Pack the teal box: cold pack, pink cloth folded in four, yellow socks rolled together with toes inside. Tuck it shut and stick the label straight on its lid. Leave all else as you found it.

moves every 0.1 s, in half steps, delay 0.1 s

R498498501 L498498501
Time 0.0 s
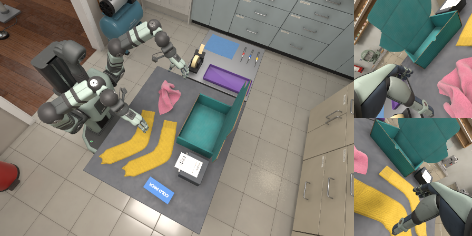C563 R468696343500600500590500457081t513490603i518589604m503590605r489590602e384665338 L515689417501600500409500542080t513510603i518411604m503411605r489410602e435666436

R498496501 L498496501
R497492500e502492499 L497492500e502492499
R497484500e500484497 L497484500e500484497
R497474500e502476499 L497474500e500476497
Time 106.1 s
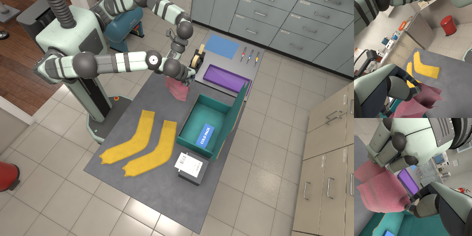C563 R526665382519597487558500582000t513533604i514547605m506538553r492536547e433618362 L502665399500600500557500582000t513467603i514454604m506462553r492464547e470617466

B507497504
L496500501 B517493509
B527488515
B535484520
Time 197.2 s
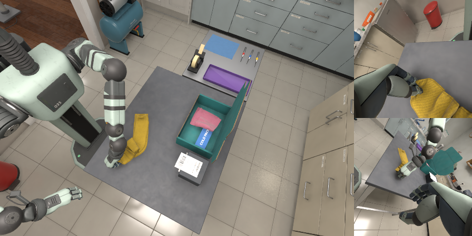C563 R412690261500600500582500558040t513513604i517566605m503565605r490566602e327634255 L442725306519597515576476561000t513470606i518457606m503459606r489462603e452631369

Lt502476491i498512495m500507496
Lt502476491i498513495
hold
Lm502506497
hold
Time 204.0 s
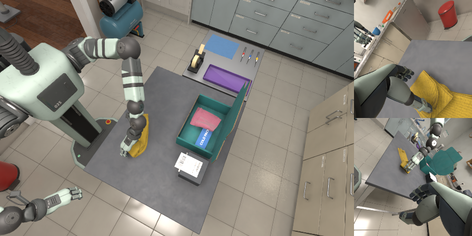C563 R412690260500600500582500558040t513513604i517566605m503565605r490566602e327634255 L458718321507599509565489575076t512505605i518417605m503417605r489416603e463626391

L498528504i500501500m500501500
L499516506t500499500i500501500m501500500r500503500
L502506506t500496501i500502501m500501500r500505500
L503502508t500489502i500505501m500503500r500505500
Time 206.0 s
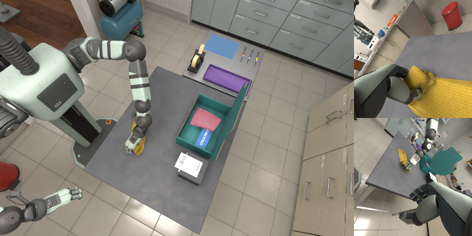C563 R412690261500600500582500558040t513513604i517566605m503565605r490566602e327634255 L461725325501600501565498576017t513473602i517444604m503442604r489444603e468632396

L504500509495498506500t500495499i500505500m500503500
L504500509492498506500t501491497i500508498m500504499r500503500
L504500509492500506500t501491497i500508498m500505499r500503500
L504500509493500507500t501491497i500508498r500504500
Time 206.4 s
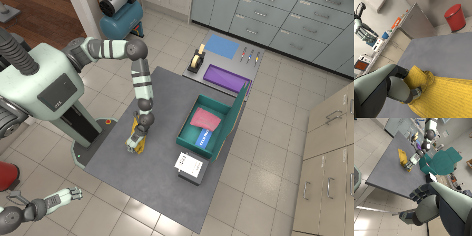C563 R412690260500600500582500558040t513513604i517566605m503565605r490566602e327634255 L461724326497600496564504577011t513470602i518446605m503445604r489447602e469634400

L506500508491500509500
L506498508487500509500m500503499
L504500509484500511500t500491498i499508498
L504500509482500515500m500503499r500502500
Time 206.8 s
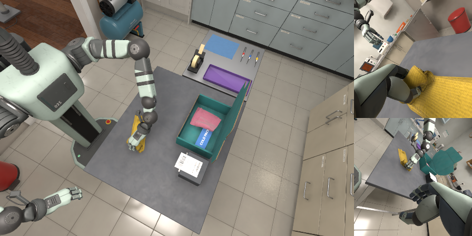C563 R412690260500600500582500558040t513513604i517566605m503565605r490566602e327634255 L462724327491599490564513576009t514469602i518447605m503448604r489449602e471637404

L505500511481500518500t500491497i499509497m500504499r500503500
L505500507486500512500t501490496
Lt501490497i500510497
hold
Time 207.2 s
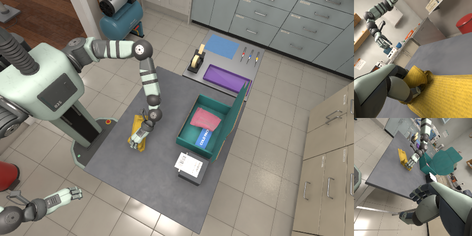C563 R413690261500600500582500558040t513513604i517566605m503565605r490566602e327634255 L463724328481596478562529573007t514468602i517447605m503448604r489450603e473644410

Lm501504499
L500500503m501505499r501503499
Li499510497
Lt500489496i499511497
L500498503498498501500r500503499
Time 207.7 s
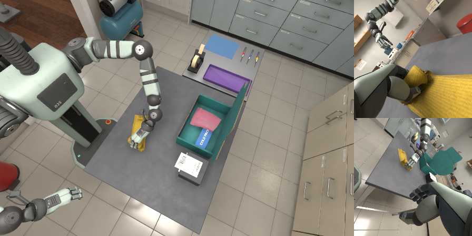C563 R412690261500600500582500558040t513513604i517566605m503565605r490566602e327634255 L463724328481596478562529573007t514468603i518447605m504449605r489451603e473644410

L502484510492488506500e503508535
L504468519485476510500m500505498e503512567
L506464530476466514500r500503499
L508468536469458515500t501488495i500511496
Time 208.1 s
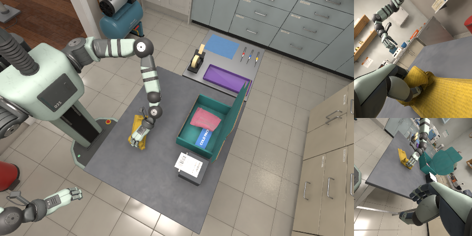C563 R413691260500600500582500558040t513513604i517566605m503565605r490566602e327634255 L464721329479593471554536577007t514469603i517448605m504450605r489452603e473645417

L509482540466454514500
L508496543466454514500
L507510541469458512500
L505518538473464507500
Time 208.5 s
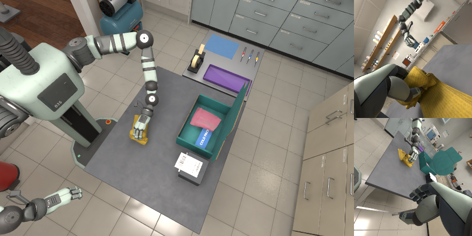C563 R412690261500600500582500558040t513513604i517566605m503565605r490566602e327634255 L466717336484581444524558578007t513469603i518449605m504450605r489453602e471653438

L503514525483478504500
hold
hold
L497500500
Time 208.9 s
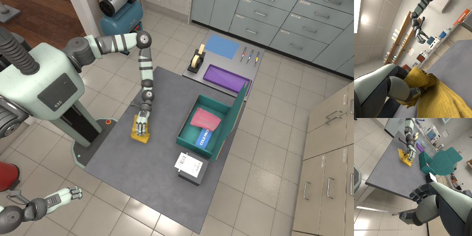C563 R413690261500600500582500558040t513513604i517566605m503565605r490566602e327634255 L467719341492573432508568573007t513469603i518449605m504450605r489453602e468661446

hold
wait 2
L500500503
hold
hold
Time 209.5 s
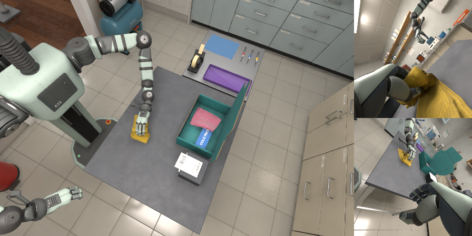C563 R413690261500600500582500558040t513513604i517566605m503565605r490566602e327634255 L467719341491573432509568573007t513469603i518449605m504450605r489453602e468661446

hold
L496500512497490500500
L495502521496482501500t501488496
L497502517497486500500t501495498i500504498m500500499r500497500
Lt500508501i500494500m500491500r500489500
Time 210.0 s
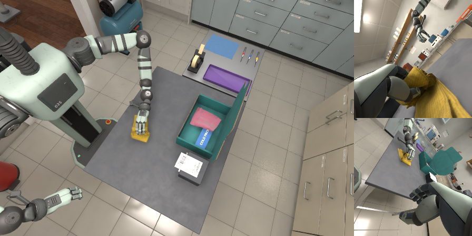C563 R413690261500600500582500558040t513513604i517566605m503565605r490566602e327634255 L467720343496572431504569572007t513469603i518449605m504450605r489453602e466662448

Lt500517501i500486500m500488500r501487500
Lt499517501i500486500m500486500r501485500
Lt499513500m500492500r500491500
Lt500505500i500497500r500494500
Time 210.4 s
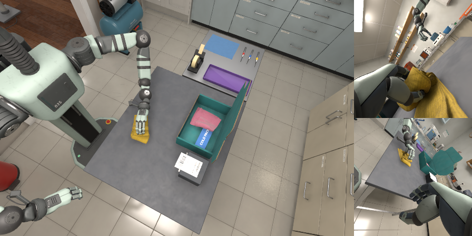C563 R413690261500600500582500558040t513513604i517566605m503565605r490566602e327634255 L467720344497572431503569572032t513482604i518437605m504438605r490440603e466662449

L497498502
L498498504
L499496516
L499490530t500501500i500498500m500498500r500498500
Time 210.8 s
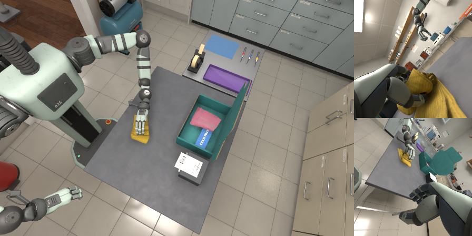C563 R413690261500600500582500558040t513513604i517566605m503565605r490566602e327634255 L467720344497572431503569572040t513488604i518434605m504435605r490434603e466662449

L500480539507500500500t500505500i500495500m500494500r500495500
L500470539516500498500t500508500i500491500m500491500r500492500
L498454518533502499500t500511500i500490500m500490500r500490500
L498446494548502498500t500511500i500489500m500489500r500489499e495434503
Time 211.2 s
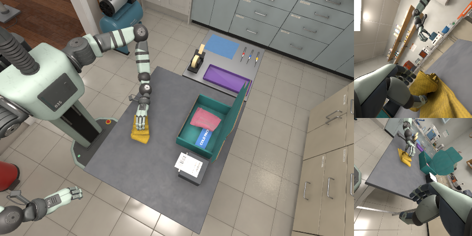C563 R413690261500600500582500558040t513513604i517566605m503565605r490566602e327634255 L467716351498576435503565576049t513491604i518429605m503429605r490429603e462657457

L498450477557504497500t500511500i500492500m500489500r500489499e516422464
L498466472558506496500i500494500
L501480470558508496500i500496500r500496500
L503490469557508494500
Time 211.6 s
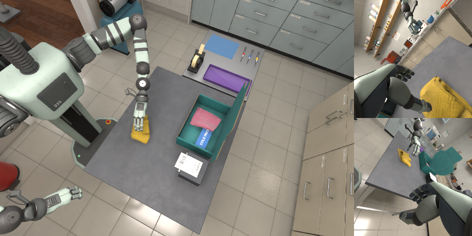C563 R413690261500600500582500558040t513513604i517566605m503565605r490566602e328634255 L467707348498594467506533594075t512505604i518418605m503416605r489416602e464641451

L501494470550508494500
L498496477539506497500
L499496488523504498500
L499498498
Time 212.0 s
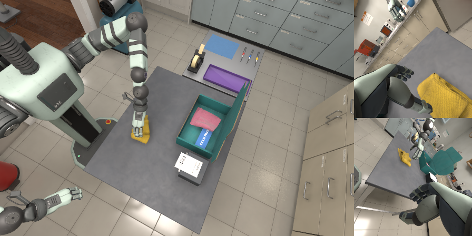C563 R413691260500600500582500558040t513513604i517566605m503565605r490566602e327634255 L468706343500600503512497599078t512506604i518415605m503415605r489415602e467625428

hold
hold
hold
hold
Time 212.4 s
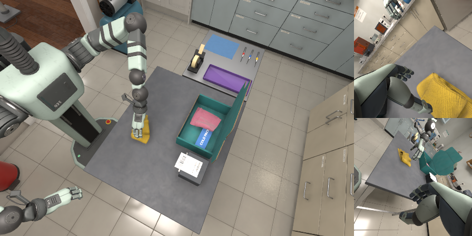C563 R413690261500600500582500558040t513513604i517566605m503565605r490566602e327634255 L468706343501600507512493599078t512506604i518415605m503415605r489415602e467624426

hold
L501500502
hold
L500500503
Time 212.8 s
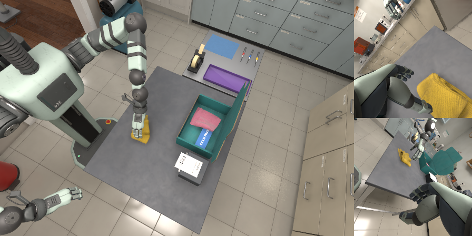C563 R412690261500600500582500558040t513513604i517566605m503565605r490566602e327634255 L468706342501600507512493599078t512506604i518415605m503415605r489415602e467624426

hold
hold
L497508517496496501500t500495500i500504500m500504500r500504500
L496520537491490501500t500492500i500507500m500508500r500507500
L495534559484484502500t500489500i500510500m500511500r500510500
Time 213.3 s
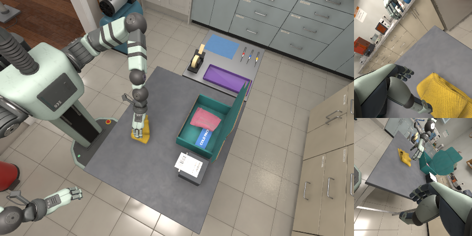C563 R412691260500600500582500558040t513513604i517566605m503565605r490566602e327634255 L468707343501600506511494599076t513505604i518417605m503416605r489416602e467625427

L495544572481482501500t500489500i500510500m500511500r500511500
L495548559484486502500t500489500i500510500m500511500r500511500
L496546537490490500500t500494500i500506500m500505500r500505500
L499542516497496500500t500495500i500505500m500505500r500505500
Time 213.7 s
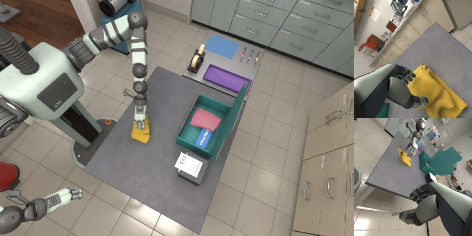C563 R413690261500600500582500558040t513513604i517566605m503565605r490566602e327634255 L467715356500600494500506600050t513492604i518429606m503429605r490429602e465634444

L500538503503500500500t500496500i500505500m500505500r500505500
L499522498i500505500r500505500
L499508498t500496500i500505500m500505500r500505500
L498502501t500496500i500505500m500504500r500505500
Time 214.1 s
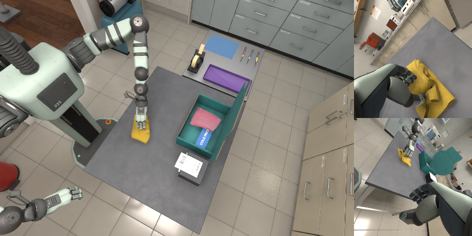C563 R413691260500600500582500558040t513513604i517566605m503565605r490566602e327634255 L467723357500600494499506600038t513486604i518435605m504435605r490435602e467638444

Lt500496500i500506500m500504500r500505500
L500504500t500496500m500504500r500504500
Lt500496500i500505500m500504501r500505500
L498502501t500496500i500505500m500504501
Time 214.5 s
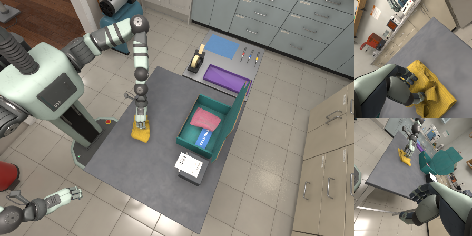C563 R412690261500600500582500558040t513513604i517566605m503565605r490566602e327634255 L467723356500600493499507600029t513482604i518440606m504440605r490440602e467638443

L498502501t500496500i500506500m500504501r500504500
L498504501t500495500m500505500r500503500
Lt500495500i500505500m500506500r500504500
L498504501t500495500i500505500r500504500
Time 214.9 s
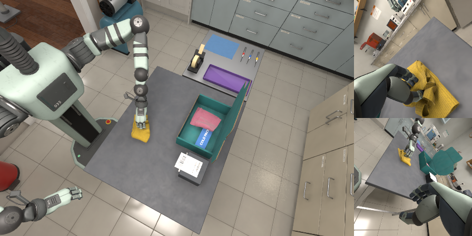C563 R412690261500600500582500558040t513513604i517566605m503565605r490566602e327634255 L467722355500600493499507600020t513478605i518445606m504445606r490445602e467638443

L498504501t500495500i500505500m500505500r500505500
Lt500495500i500505499m500504500
L500504503t500496499i499505499m500502500r500505500
Lt501489496i499509497m500504498r500507500e502508499
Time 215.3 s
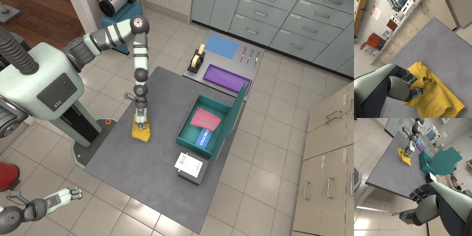C563 R412690261500600500582500558040t513513604i517566605m503565605r490566602e327634255 L467722355500600493499507600009t513472605i518450606m504450605r490450602e467638442

Lt502484494i499511496m500505498
Lt502485494i499510496
hold
hold
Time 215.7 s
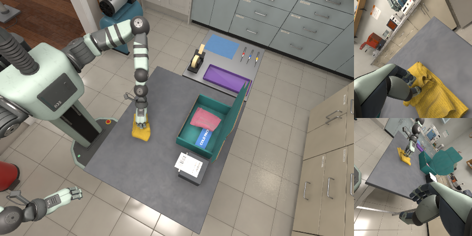C563 R412690261500600500582500558040t513513604i517566605m503565605r490566602e327634255 L467723355500600493499507600002t513468603i517453605m504453604r489457602e467639442

hold
L500504503m500503499
Lr500501500
L500502503
L499492498
L500480493i500510497
L500464486
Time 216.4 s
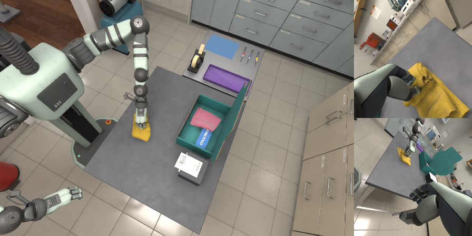C563 R412690261500600500582500558040t513513604i517566605m503565605r490566602e327634255 L467722354500600494499506600002t513468603i517453605m503453604r489457603e467639442

L499454481
L497454482t502486495i500510496m500504499r500501500
L498466490
L498480494
